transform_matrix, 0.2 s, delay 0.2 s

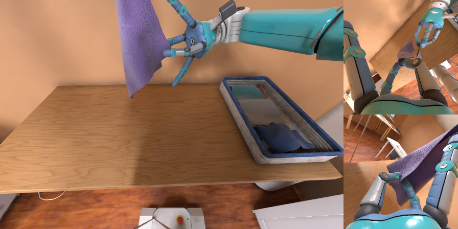R 449 13 241, -52 85 -12, 85 52 0, 0, tips 0 -6 122, 98 0 106, 0 7 121, -98 0 106. L 444 75 403, 45 -2 -89, 4 -100 4, 0, tips 0 6 122, 98 0 107, 0 -8 122, -99 0 106. Base. Head 0 48. Camera 155 0 354, 67 0 -74, 0 -100 0
right matrix: -0.063 0.853 -0.518 0.449 0.098 0.521 0.848 0.013 0.993 0.003 -0.116 0.241; gripper: 0.000; thumb: 0.000 -0.006 0.122; index: 0.098 0.000 0.106; middle: 0.000 0.007 0.121; ring: -0.098 0.000 0.106
left matrix: 0.892 0.044 0.449 0.444 0.057 -0.998 -0.016 0.075 0.448 0.040 -0.893 0.403; gripper: 0.000; thumb: 0.000 0.006 0.122; index: 0.098 0.000 0.107; middle: 0.000 -0.008 0.122; ring: -0.099 0.000 0.106
base: 0.000 0.000 0.000
head: 0.001 0.838

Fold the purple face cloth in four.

right matrix: -0.071 0.884 -0.461 0.441 0.134 0.467 0.874 0.003 0.988 0.000 -0.152 0.241; thumb: 0.000 0.002 0.117; index: 0.100 0.000 0.105; middle: 0.000 -0.002 0.117
left matrix: 0.900 0.195 0.391 0.439 0.237 -0.970 -0.062 0.074 0.367 0.148 -0.918 0.401; thumb: 0.000 0.000 0.119; index: 0.099 0.000 0.106; middle: 0.000 0.002 0.116
head: 0.002 0.838
